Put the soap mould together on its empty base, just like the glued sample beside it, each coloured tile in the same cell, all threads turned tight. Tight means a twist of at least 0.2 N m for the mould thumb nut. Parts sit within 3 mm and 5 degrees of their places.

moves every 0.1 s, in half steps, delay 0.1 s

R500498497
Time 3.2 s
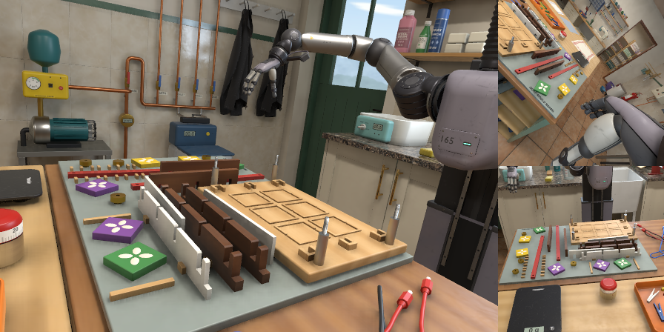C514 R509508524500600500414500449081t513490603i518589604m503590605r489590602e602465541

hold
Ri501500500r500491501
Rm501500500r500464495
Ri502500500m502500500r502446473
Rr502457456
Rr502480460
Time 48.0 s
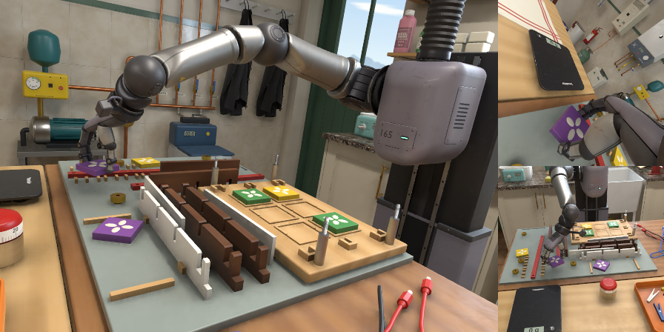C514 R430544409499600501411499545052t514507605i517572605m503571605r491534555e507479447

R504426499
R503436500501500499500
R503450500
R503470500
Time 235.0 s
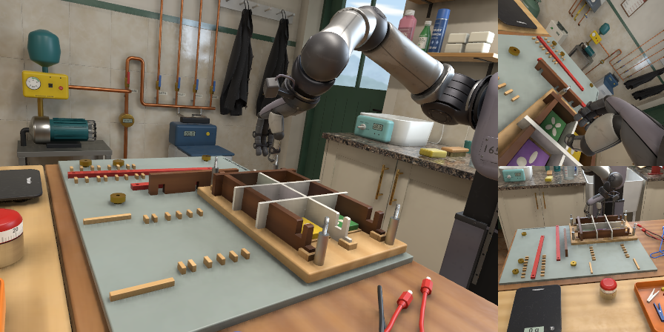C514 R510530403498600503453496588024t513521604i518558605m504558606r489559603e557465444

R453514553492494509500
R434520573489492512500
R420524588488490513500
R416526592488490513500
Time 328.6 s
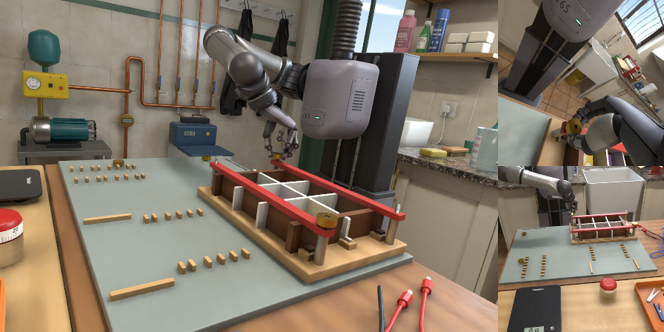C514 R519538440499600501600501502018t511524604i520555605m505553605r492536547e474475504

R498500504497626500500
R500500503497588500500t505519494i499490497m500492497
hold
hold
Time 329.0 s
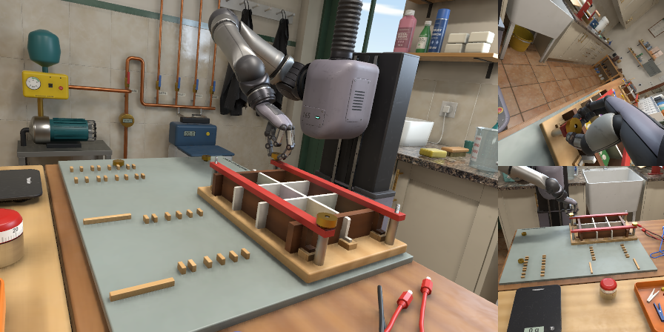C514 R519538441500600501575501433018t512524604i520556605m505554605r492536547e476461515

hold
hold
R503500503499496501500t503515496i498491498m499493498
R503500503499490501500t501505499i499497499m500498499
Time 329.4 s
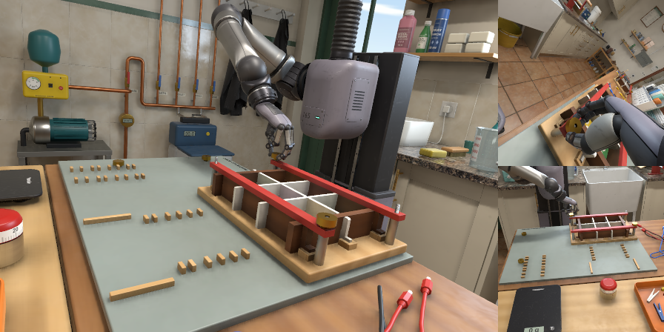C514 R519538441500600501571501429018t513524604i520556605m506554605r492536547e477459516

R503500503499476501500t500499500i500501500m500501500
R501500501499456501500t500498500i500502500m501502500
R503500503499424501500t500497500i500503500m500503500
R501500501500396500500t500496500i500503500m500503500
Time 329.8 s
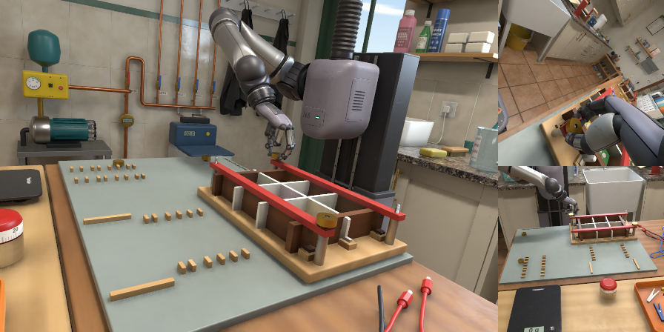C514 R519538441500600501579501439022t513523604i520558605m505556605r492536547e475463515

R501500501499378499500t500497500
R503500500500372497500m501501500
R503498500501372499500i500499500
R503498500500372500500
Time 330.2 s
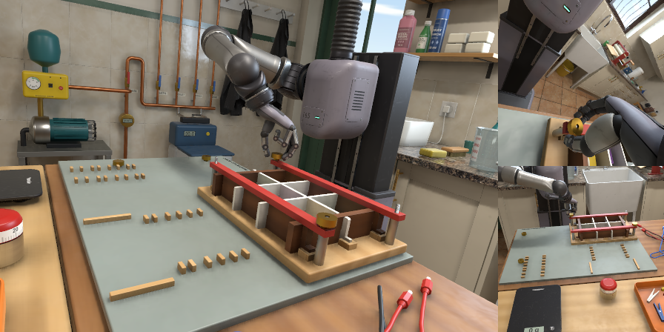C514 R519538441500600500600500504028t513519604i520561605m506559606r492536547e473477505

R503500500500372500500
R501500501500372500500m499501500r500499501
R501500501501370501500r500499504
R501498501501370501500t500499500r500497505e557480444
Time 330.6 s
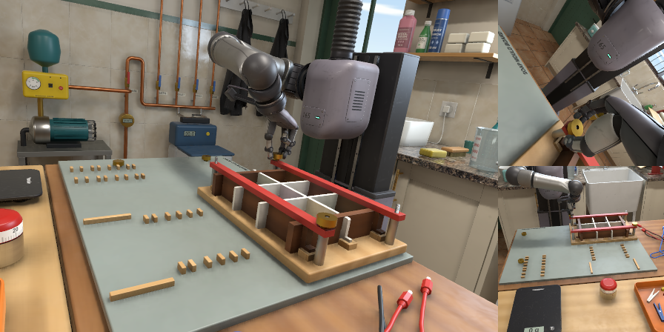C514 R519538441501600500567500574028t513519604i520560605m506560606r492536547e481481489

R503498500500372503500r500498506e562456452
R503498500499372501500i500501500e561438467
R501498501500372500500r500500503e556432482
R500498503501372501500
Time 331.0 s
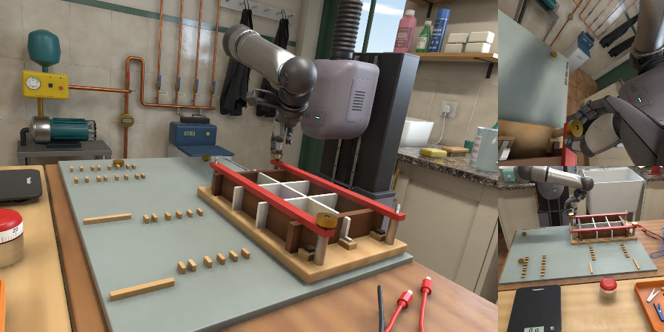C514 R519538441500600500493500600029t512519604i520560605m505560606r492533553e491475480

R500498503501372501500
R501498501500372500500r500500501
R501498501501372499500
R501500501501372499500
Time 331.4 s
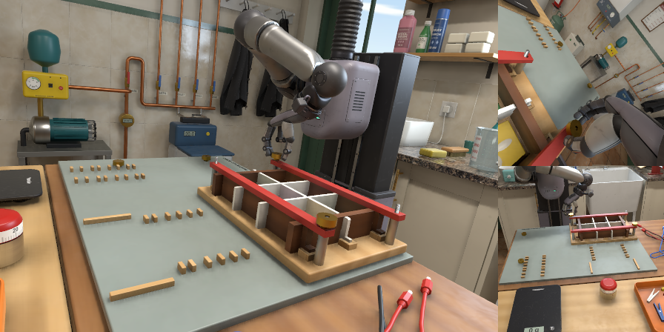C514 R519538441500600500423500564029t512518604i520560605m505560606r492534555e496467480

R501498501500372500500
R501498501500372500500
R500498500500372500500
R503500500500372500500
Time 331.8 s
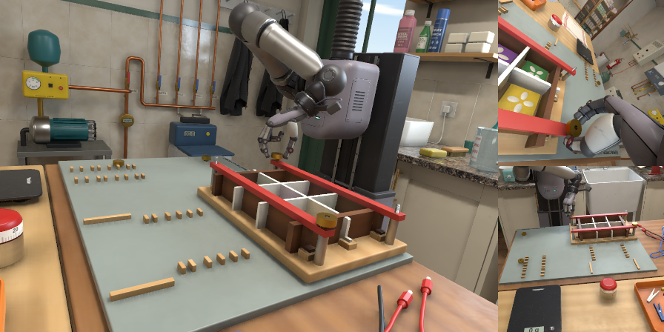C514 R519538441500600500401500489029t512518604i520560605m505560606r492534555e491462488

R501500501501374499500
R501498501501374499500
R501498501500372500500
R500498500499378499500
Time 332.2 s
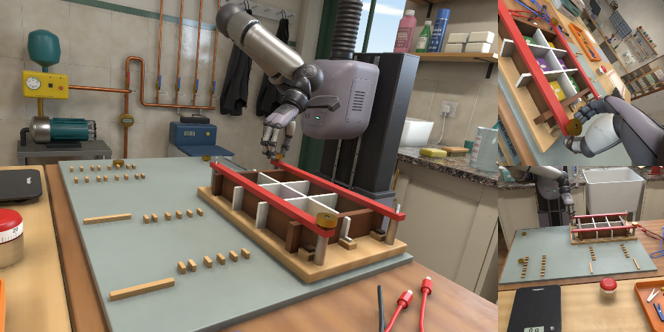C514 R519538441500600501438501422029t512518604i520560605m505560606r492534555e481462503

R500498500499416499500
R500498497499460499500
hold
hold
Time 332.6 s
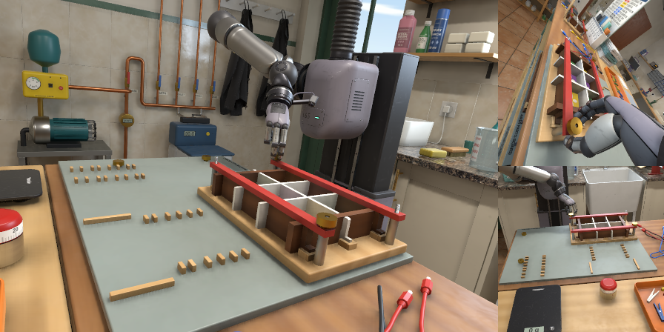C514 R519538442500600500490500400029t512518604i520560605m505560606r492534555e475464516

hold
R500500500500502500500t500504500i500496500m500495499
R500500500500506500500t500510500i500490500m500494499
R501500499500512500500t500507500i500495500
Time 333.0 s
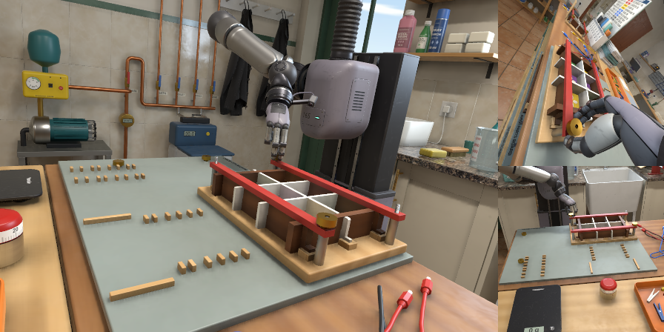C514 R519538441500600500490500400028t513519604i520560605m505560606r492534555e475464516

R503500500500522500500t500501500i499500500m500501500
R503500500500544500500t501508497i499495498m500496498r500500499e509500468
R500500500500566500500t503518494i498490497m500491497r500500498
R501500499501590501500t503524491i498486496m499487495r500500497
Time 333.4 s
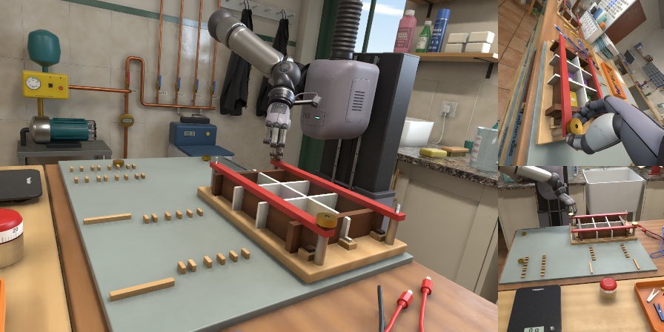C514 R519538441500600500477500403022t512523604i520557606m505558605r492534555e475464514

R500498500501608501500t503519493i498488496m499489496
R500500500500620503500t501515495i499491497m499492497r500500498
R500500500499624501500t501516494r500500498
R499498501500626503500t502520493i498490497m500491497r500500498
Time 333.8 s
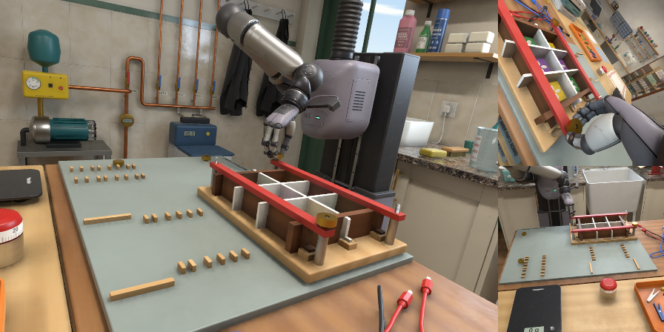C514 R519538441500600501424501435019t513524604i520555605m505555605r492534552e483461499

R499498501500624503500t502522492i498489497m500490496r500500498
R499498501500624503500t502524491r500500498
R500500503499624501500r500500498
R500500503500624500500r500501498e533514462
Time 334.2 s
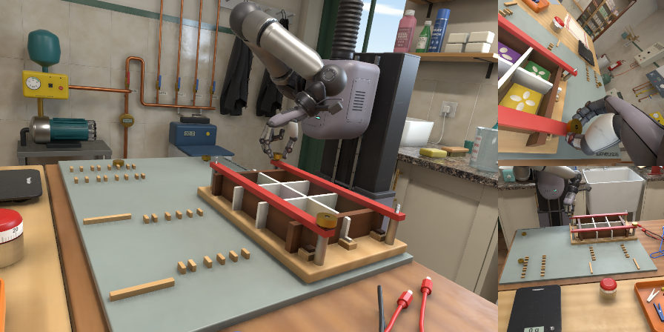C514 R519538441500600501400500507019t512524604i520554605m505555605r492534550e493463486

R500500503500624500500
R500498503500624500500
R498498504500624500500
R498500504500624500500t503524491r500501499
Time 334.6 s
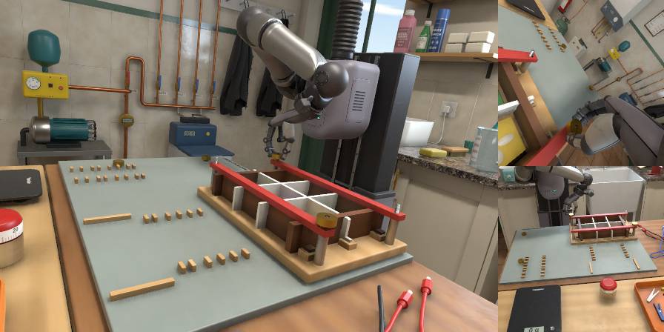C514 R519538441500600500434500575018t512524604i521554605m505555605r492535548e498466480

R500500503499624501500
R501500504499624501500
R501498504500624500500
R501498504500626500500e446510545
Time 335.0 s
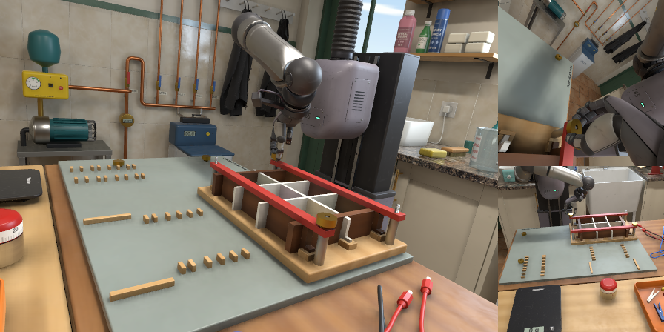C514 R519538441499600500505500600018t512524604i521554605m505555605r492535547e494470480

R501500504500626500500e430528557
R501500504500626500500e421536573
R501500504499624499500e422538586
R501498504497624500500e434520594
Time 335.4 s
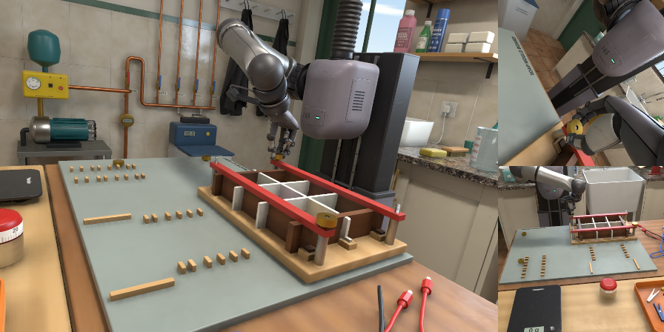C514 R519538441499600501573500568018t511524604i520554605m505555605r492536547e483473489

R501498501499626501500
R501498501499626501500
R501498501497626500500t506524491m500489496r500501500
R501500501497624500500
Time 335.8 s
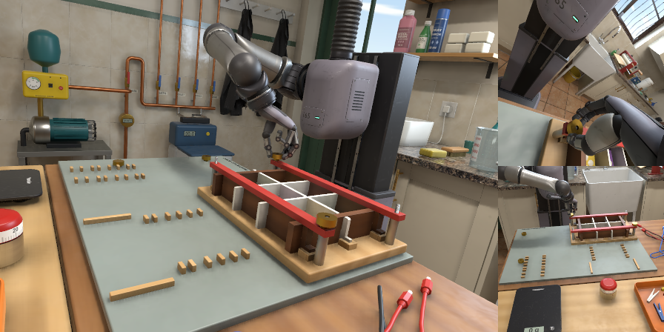C514 R519538441499600502600501497018t510524604i520554605m505556605r492536547e474473505

R501498501497618500500
R501498501497582500500
hold
hold
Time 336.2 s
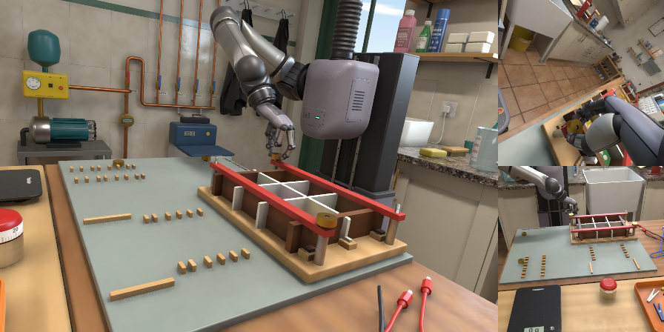C514 R519538441500600502574501433018t511524604i521554605m506556605r492536547e477460515

Rt507523491i498489496
R501498501499500501500
hold
hold
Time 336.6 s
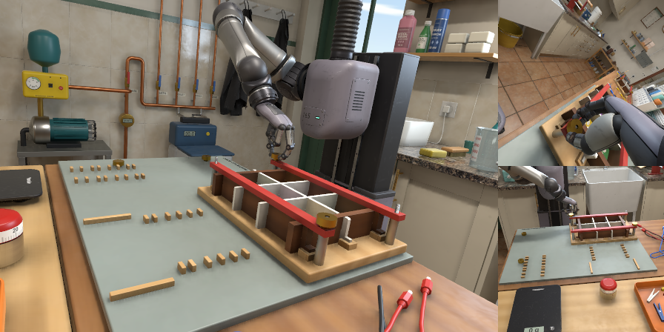C514 R519538441500600501571501430018t513525604i521555605m506556605r492536547e478458516

R501498501499496501500t503517494i498491497m499491496
R501498501499490501500t501506498i499497499m500497499
R501500501500476500500t500499500i500501500m500501500
R503500500500458500500t500498500i500502500m500502500
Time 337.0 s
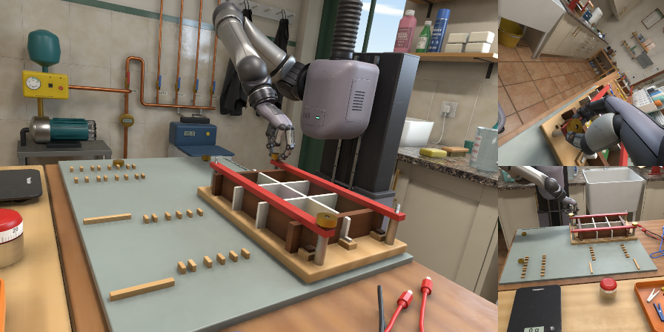C514 R519538441500600500572501431019t513524604i520555605m505556605r492536547e478459516

R503500500500426500500t500497500i500503500m500503500
R503498500500398500500t500497500i500503500m500503500
R501500499500380500500
R501500499501374499500
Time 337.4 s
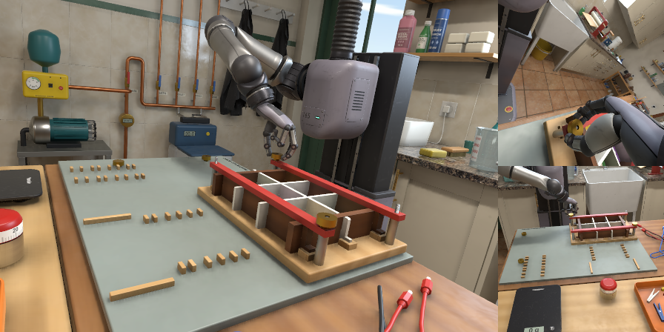C514 R519538441499600501594501465026t513521604i521559605m505560605r492536547e473470512

R503500500501372499500t500498500r500499503
R503498500501370499500r500498505
R503498500500370500500r500498506
R503498500500372500500i499500500r500499505
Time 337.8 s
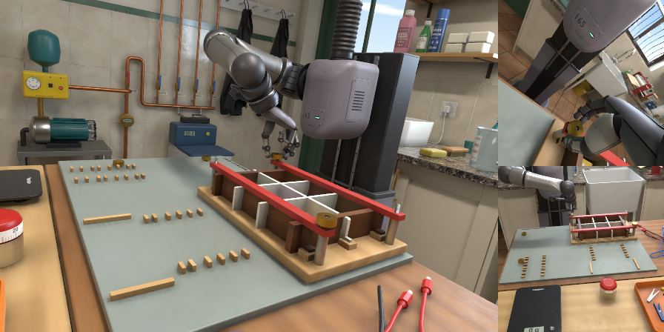C514 R519538441500600500591500542029t513519604i521560605m505561605r492535550e476479496

R503500500501372501500
R503500500501372501500r500500502
R501498499500372503500e559464452
R500498500499372501500e561438467
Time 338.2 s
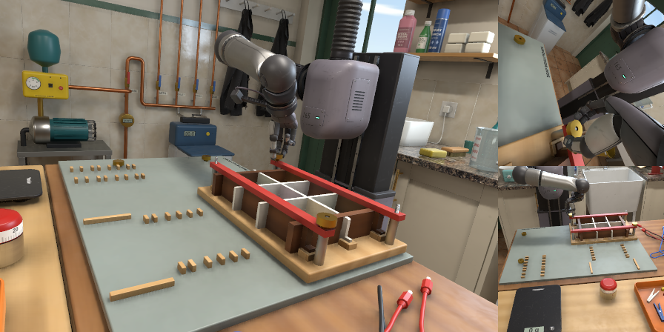C514 R519538441501600500533500594029t513518604i520560605m505561605r492534555e486480484

R501498501500372500500e561424481
R501500501501372501500
R501500501501370501500
R500498500500372500500
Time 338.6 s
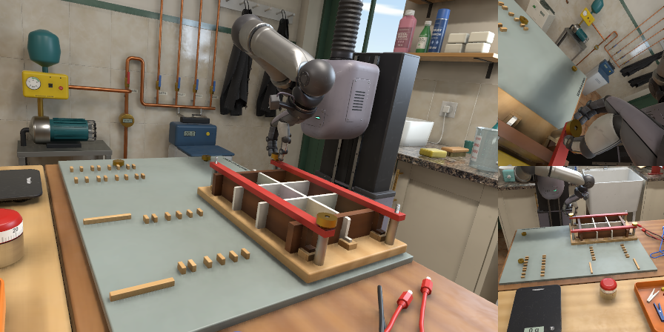C514 R519538441500600500455500589029t513518604i520560605m505561605r492534555e496470479

R500498500501372499500
R501498501500372500500
R501498501500372500500
R501498501500372500500
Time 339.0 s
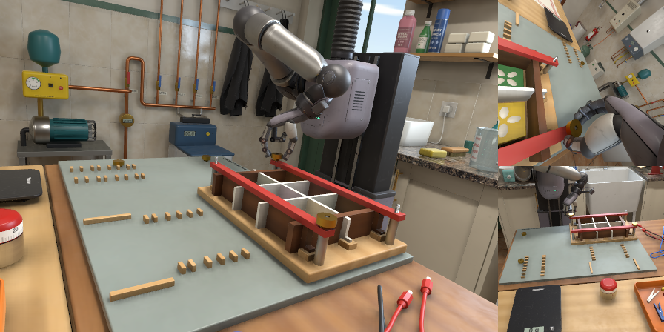C514 R519538441500600500404500529029t513518604i520560605m505561605r492534555e495464483

R500498500500372500500
R501500501501372499500
R501500501501372499500
R501498501500374500500
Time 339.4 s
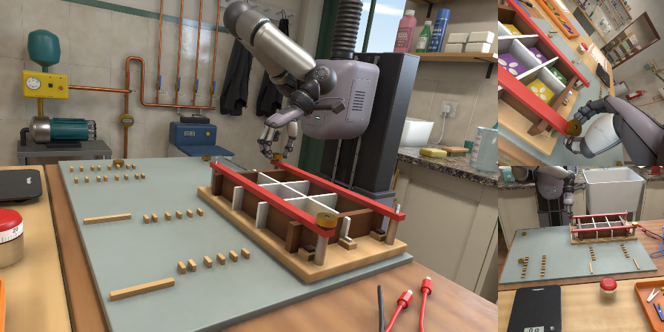C514 R519538441500600501413500451029t513518604i520560605m505561605r492534555e487461495

R500498500500374500500
R500498500499380499500
R500498500499416499500
R500498497499458499500
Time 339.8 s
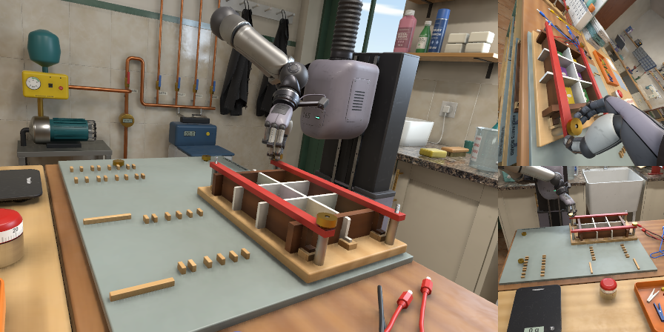C514 R519538441499600501473501404029t513518604i520560605m505561605r492534555e476463512

hold
hold
hold
R500500500500504500500t500503501i500496500m500496500
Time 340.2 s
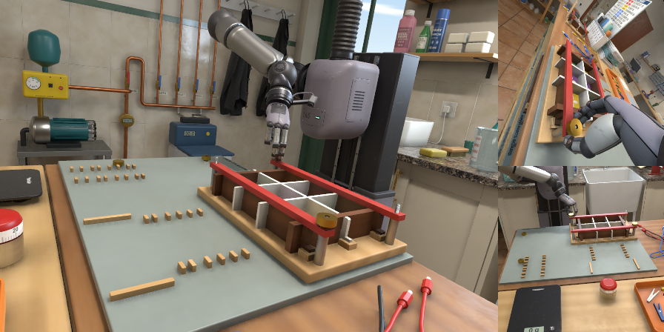C514 R519538441500600500491500400029t513518604i520560605m505561605r492534555e475463516

R500500500500506500500t500510501i500495500m500490500
R503500500500512500500i500495500m500493500
R503500500500522500500t500505500i500500499m500501500
R501500501500544500500t500506498i500496499m500497498
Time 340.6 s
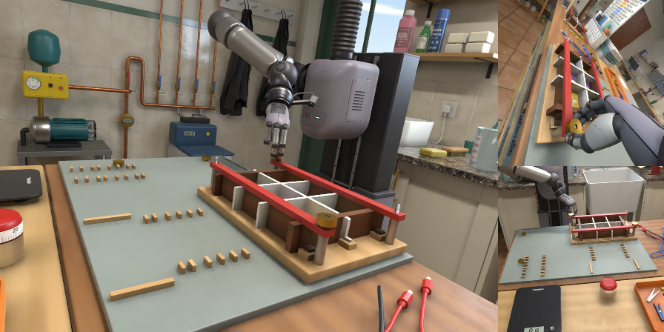C514 R519538441500600500488500401021t513523605i520557606m505556606r492534555e475463516

R501502501501566501500t502515494i499491497m499491496r500500498e520492450
R501500499501590501500t503522491i498486496m499485494
R501500499501608501500t504523491i498485496r500500498
R501498499499620501500t504521492i498487496m500490496r500500498
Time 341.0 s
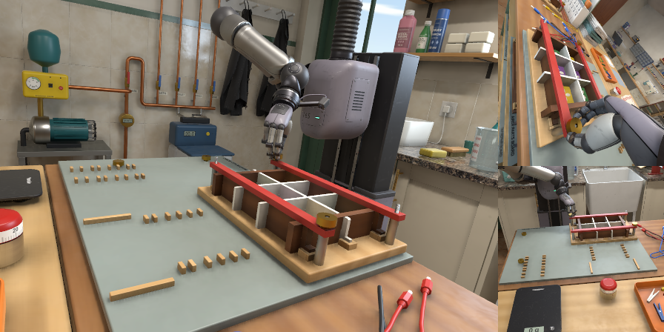C514 R519538441500600501453501412018t512525604i521557605m505554605r492534554e479462508

R501498499499624501500t504523491i498486496m500490496r500500498
R501498499500626503500i497487496r500500498
R501498499500626503500t505524490r500500498
R500500500500624503500r500500498
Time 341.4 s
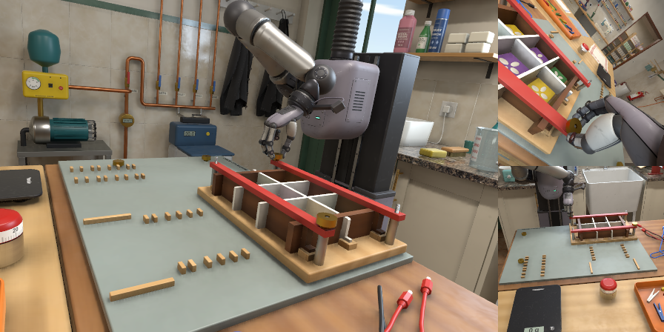C514 R519538441500600500405501468017t511525604i521555605m505553604r492534551e489461492

R499500499499624501500
R499500499500624500500r500500498
R497498500500626500500
R497498500500626500500
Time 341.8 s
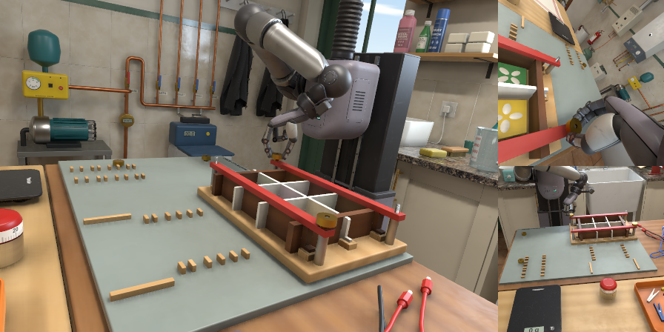C514 R520538441500600500410500544017t512525604i520556605m505553604r492534549e496465482

R497500500500626500500t506524490m500491496r500501499
R497500503500624500500
R497500503500624500500
R497498503500626500500
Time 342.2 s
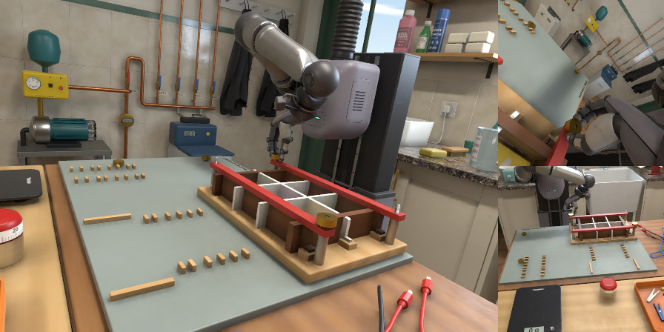C514 R520538441500600500466499594018t512524604i520555605m505553604r492535548e496469479

R497498503500626500500r499501499
R496498504499626501500
R496500504499626501500e433520560
R497498505497626500500e422532575
